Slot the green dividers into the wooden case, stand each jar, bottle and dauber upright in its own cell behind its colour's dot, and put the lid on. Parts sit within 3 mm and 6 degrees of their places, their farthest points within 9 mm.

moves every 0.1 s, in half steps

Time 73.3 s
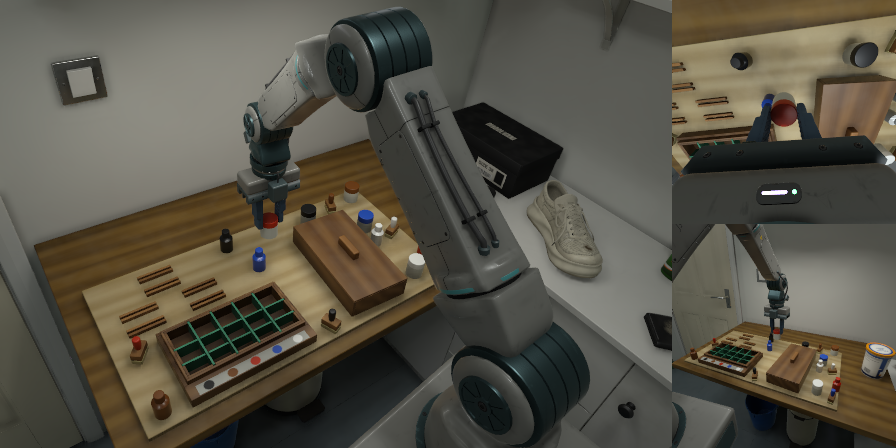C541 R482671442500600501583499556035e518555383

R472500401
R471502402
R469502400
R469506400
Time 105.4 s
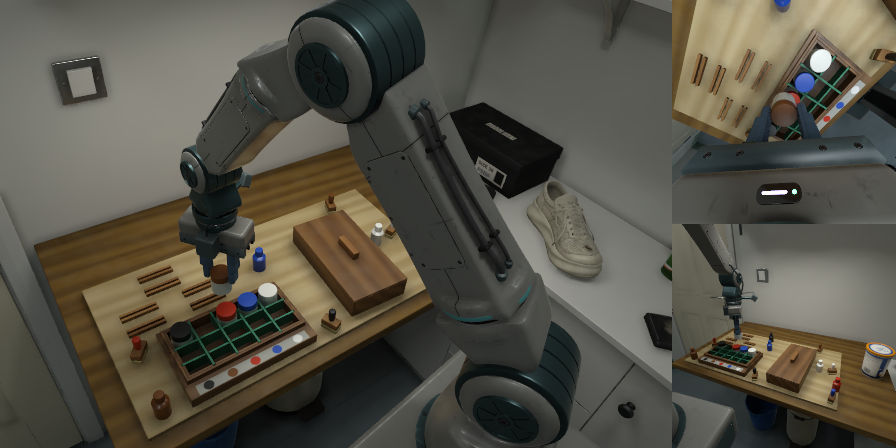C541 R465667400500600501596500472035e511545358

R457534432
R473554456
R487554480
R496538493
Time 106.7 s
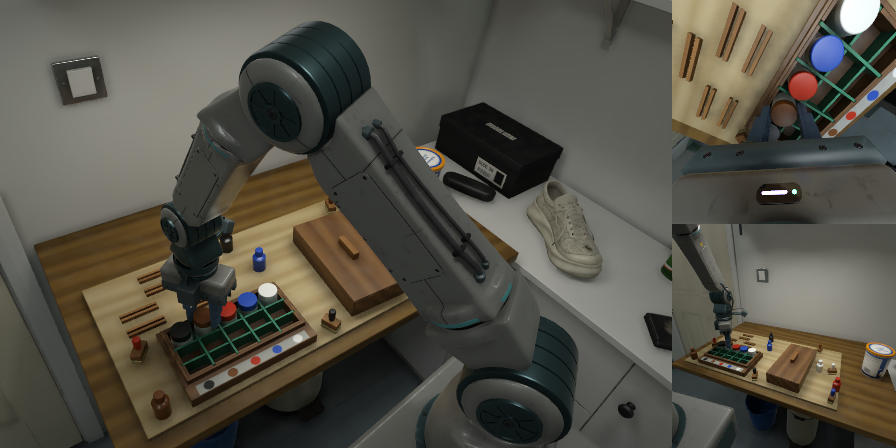C541 R460685391500600500596500472035e500554358

R500514500
hold
hold
hold
R500500500502500499510
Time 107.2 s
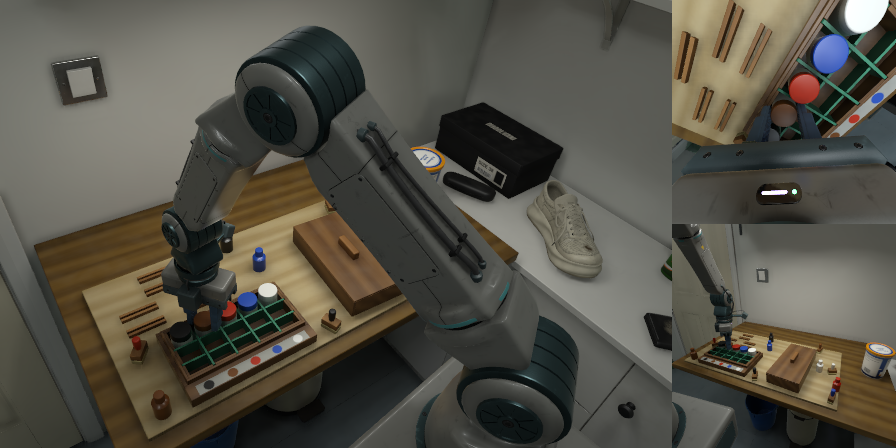C541 R460686391500600500596500472035e499555358

R500500500502500499508
R500500500500500500500
hold
R500488500
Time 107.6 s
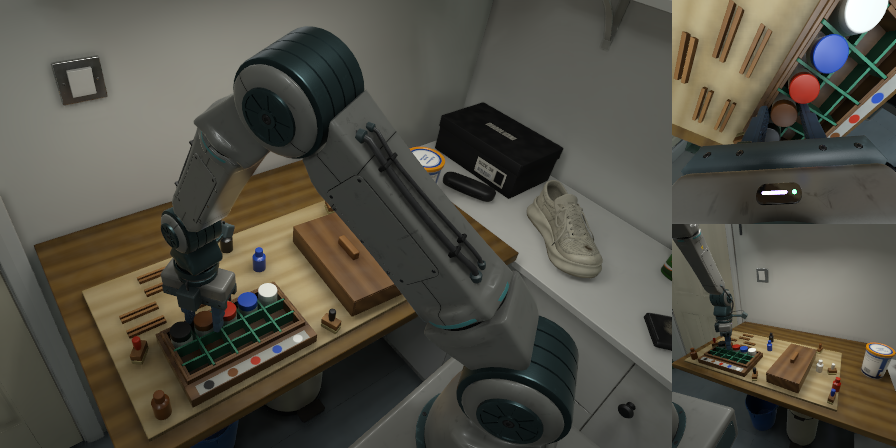C541 R460686392500600501596500472043e499555358

R499464498
R495456474500494500500
R484466433500482500500
R475484401500474500500
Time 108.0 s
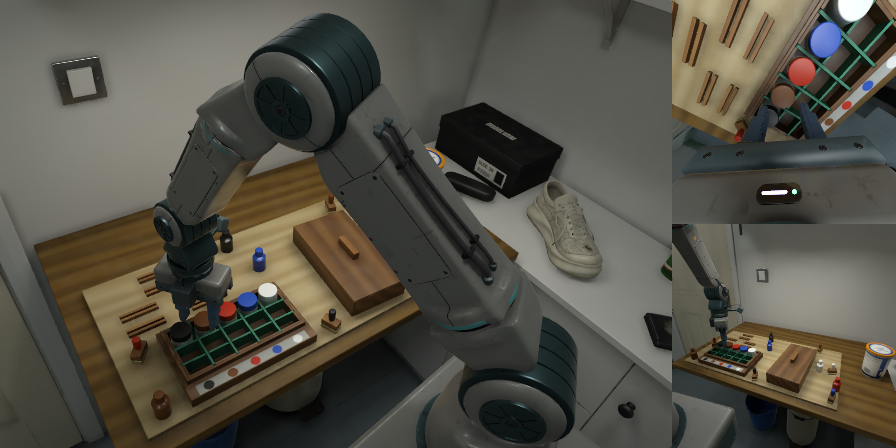C541 R458679385500600501598500478043e502550353

R473494391500472500500
R475498394500472500486
R476500398500472500500
R478500413499478498500
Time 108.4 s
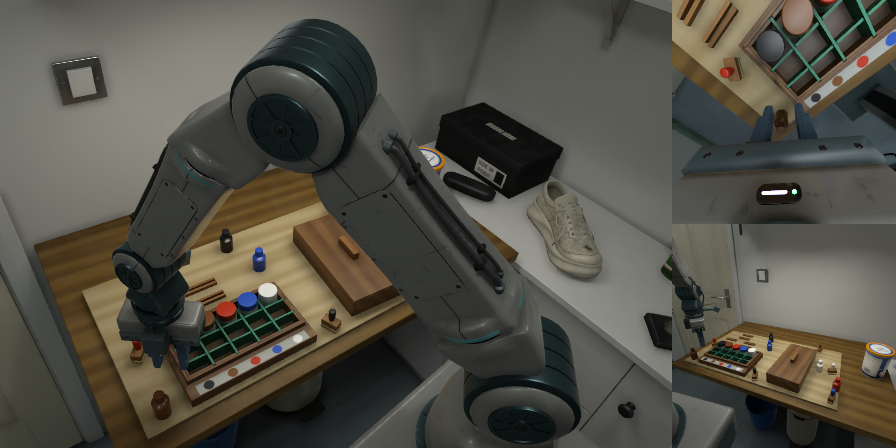C541 R452678362499600501600501499029e500548341

R486500440499484498500
R493500468500490500500
R499500488
hold
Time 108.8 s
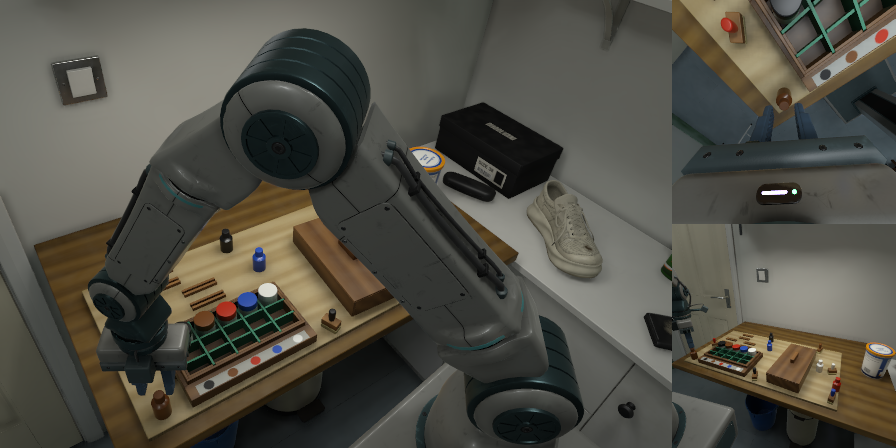C541 R450678353500600501600500507029e500548337

hold
hold
R500518500
R500536500
R498536501
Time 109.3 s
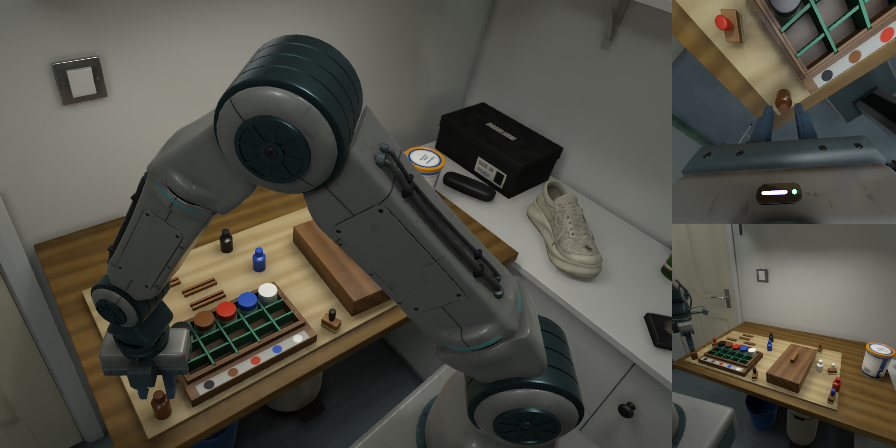C541 R450682353500600501600500507029e497550337

R498524501
hold
hold
R503500501500500500482
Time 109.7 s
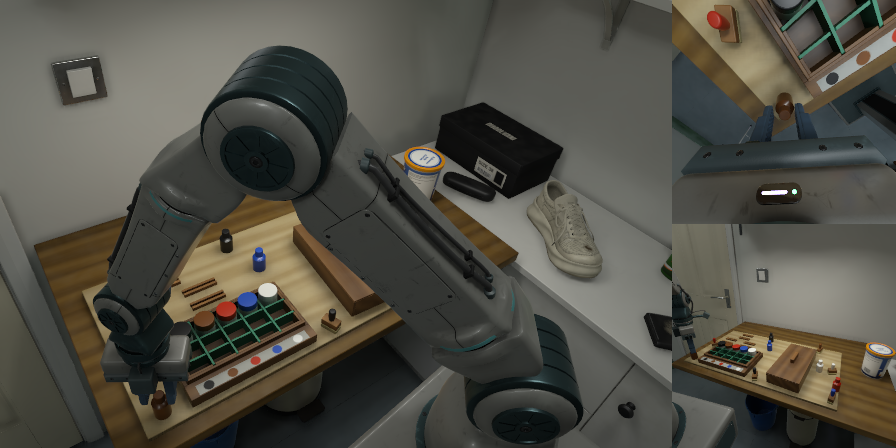C541 R449685353500600501600500507029e495552338

hold
R500500500
hold
R500496500
R502478503
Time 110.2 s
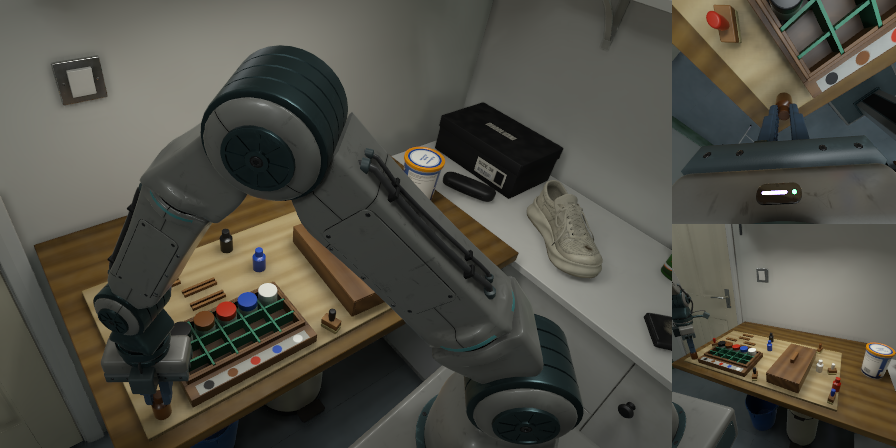C541 R450685353500600501600500507015e496552338

R505456511
R518438534
R530436559
R540454582
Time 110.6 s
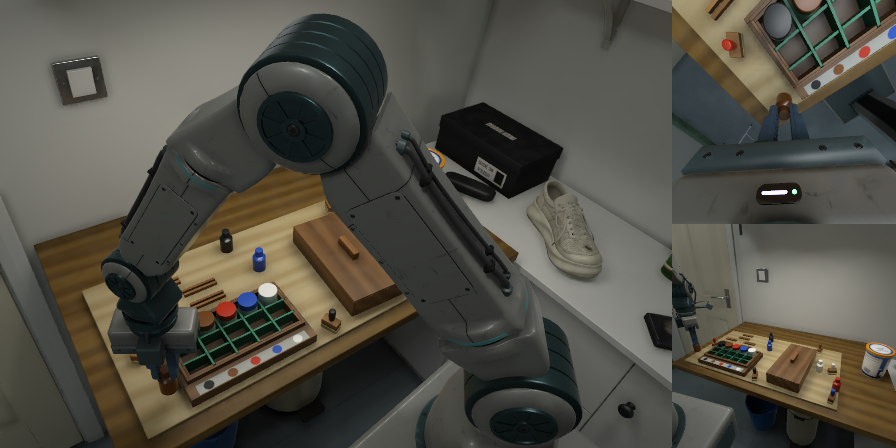C541 R453673360500600501600500507015e504544340

R547480592
R547502592
R542514585
R529522558
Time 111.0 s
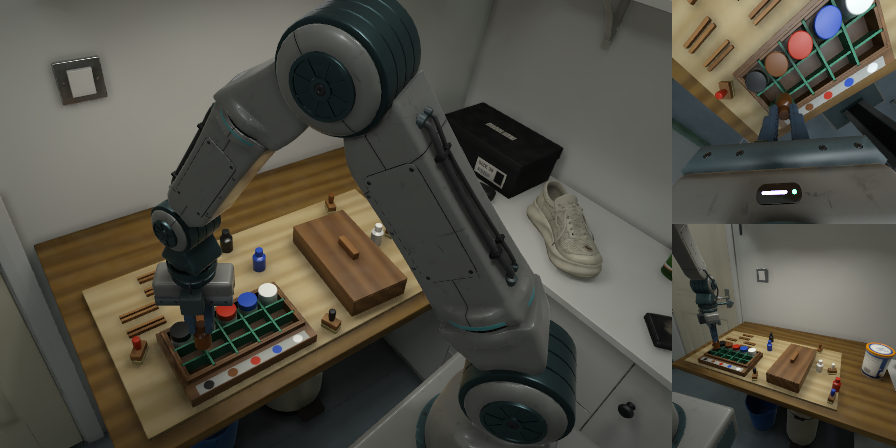C541 R463672380500600500600500507015e509543350

R514524529
R505516511
hold
hold
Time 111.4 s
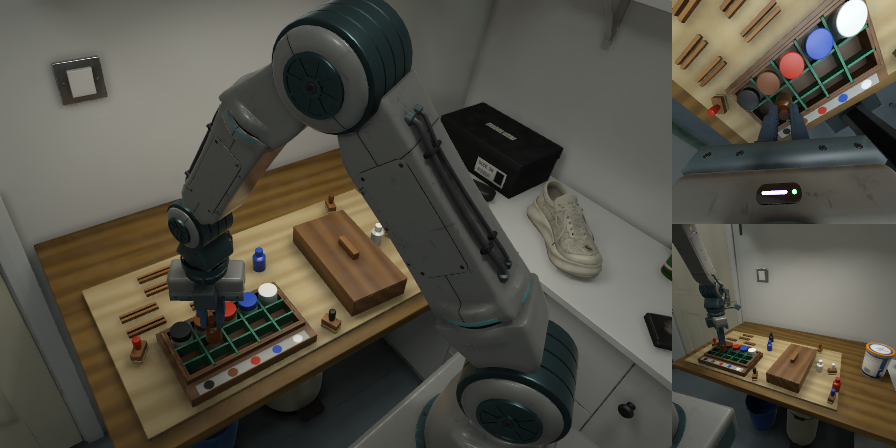C541 R465676384500600501600500507015e508545354

hold
R499514498
R499526498
R500530500
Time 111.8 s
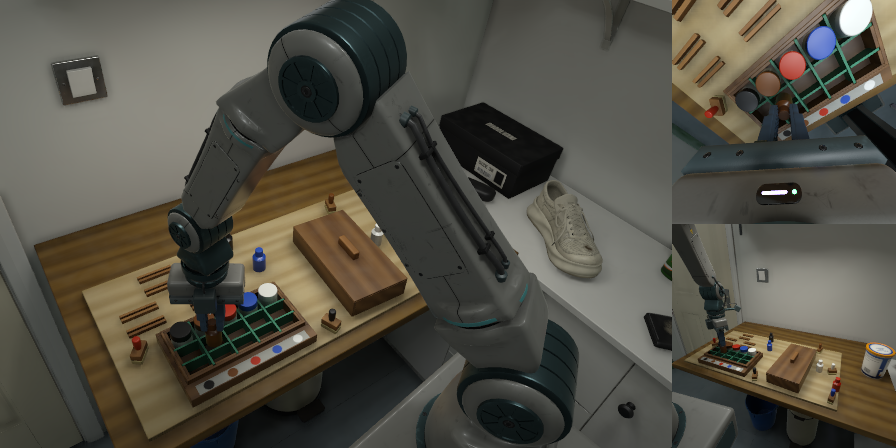C541 R465679383500600501600500507015e505547355

R500528500
R500522500
R500516500
hold
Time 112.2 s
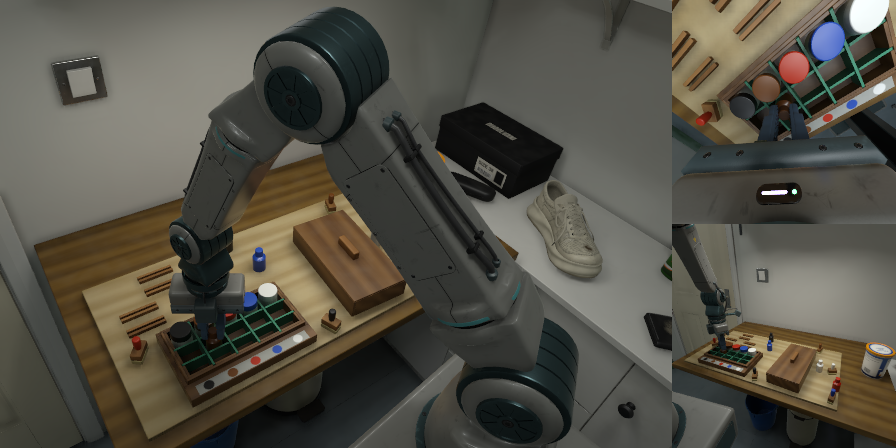C541 R465683383500600501600500507015e504549356

hold
R501502502500500500510
R501502502500500500508
hold
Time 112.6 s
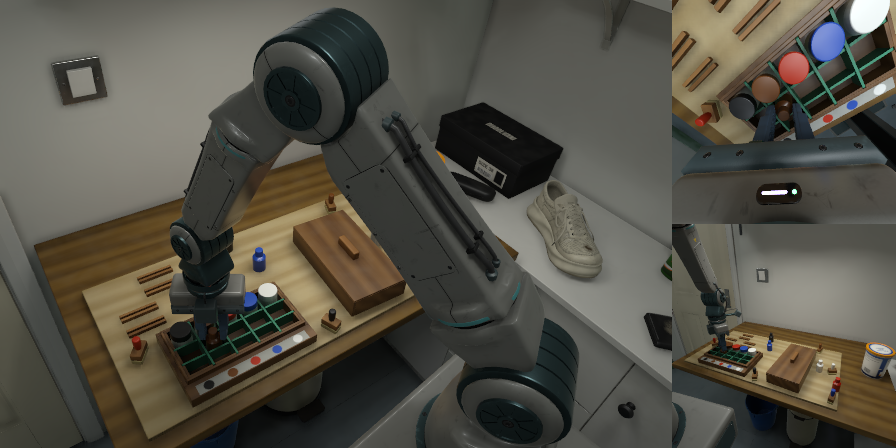C541 R465684384500600501600500507023e504550356

hold
R500496500
R500478500
R502462506
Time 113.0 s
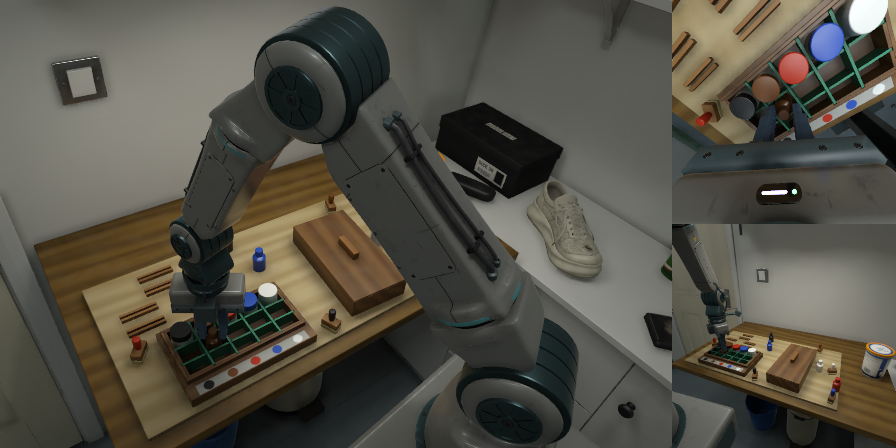C541 R465682384500600501600500507023e504549356

R510456537
R517460573500498500500
R522472594
R524486597500498500506
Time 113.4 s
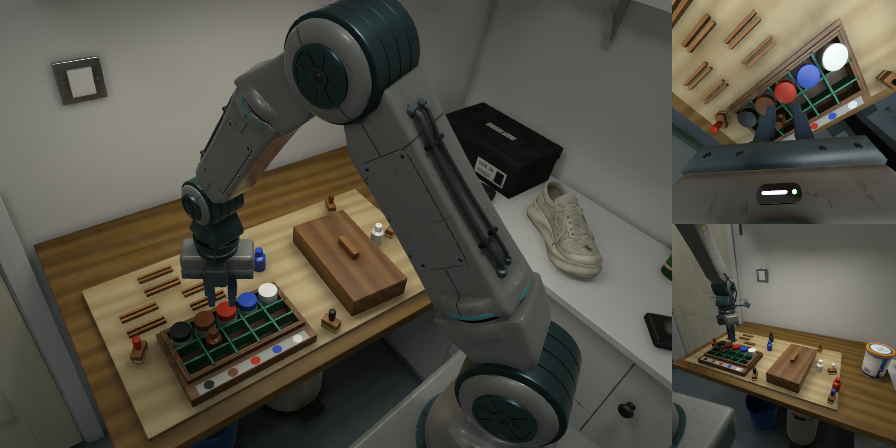C541 R468674397500600501600500508023e511546360

R525496599
R525500599500498500500
R525502599
R525506599500498500500
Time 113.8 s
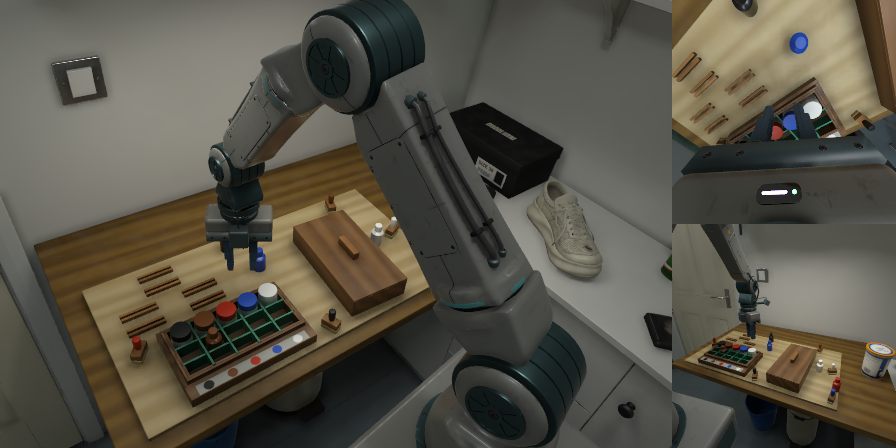C541 R474673418500600500600500509029e513550372

R522510594
R521516582
R515520555
R507520529
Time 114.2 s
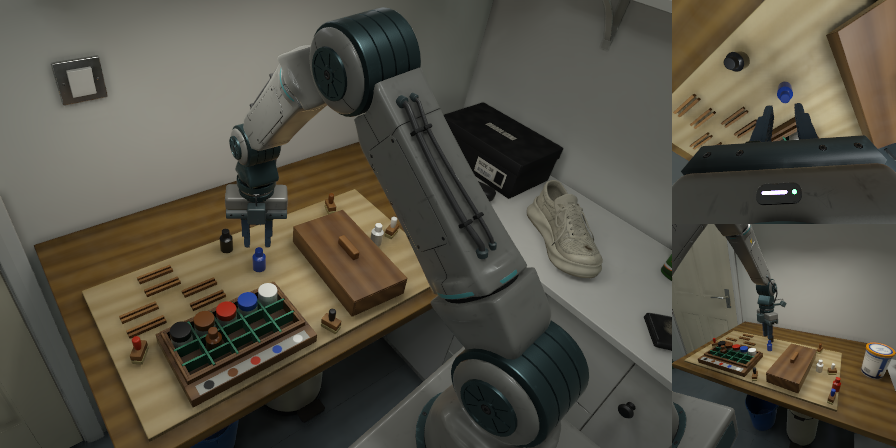C541 R479677435500600500600500510029e515557382

R501512509
R499504503
hold
hold
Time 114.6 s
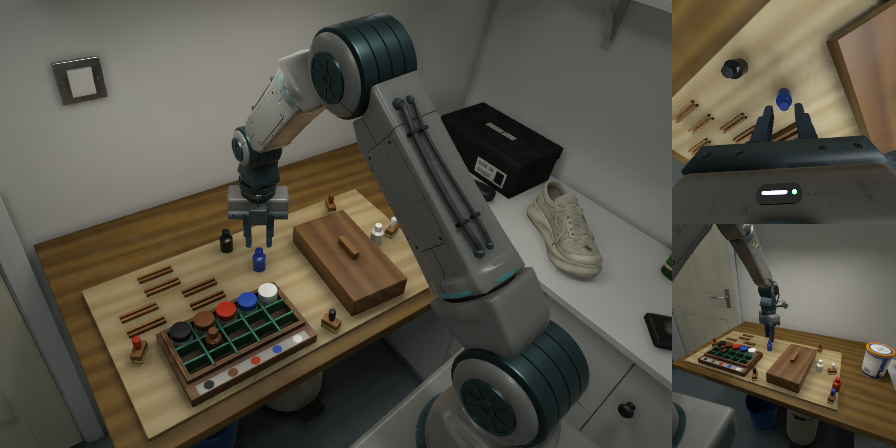C541 R479678436500600500600500510029e515558383

R500518500
R500534500
R500536500
R500524500
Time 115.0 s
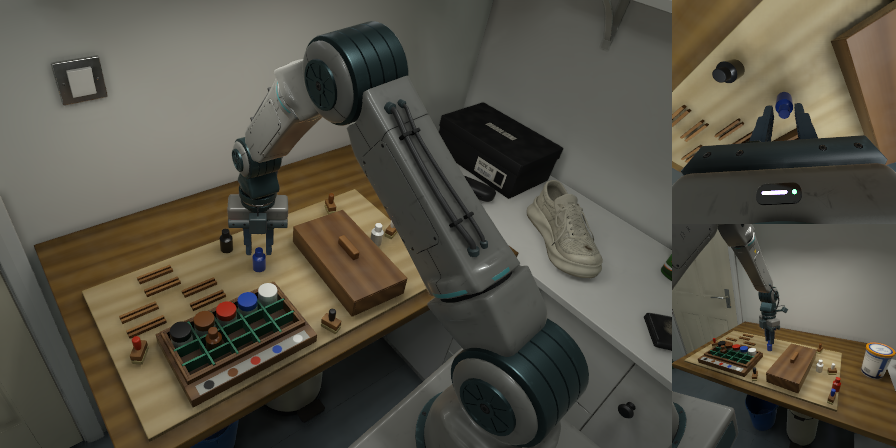C541 R479684436500600500600500510029e513561385

R501512497
hold
R500500500
R500498500500498500483
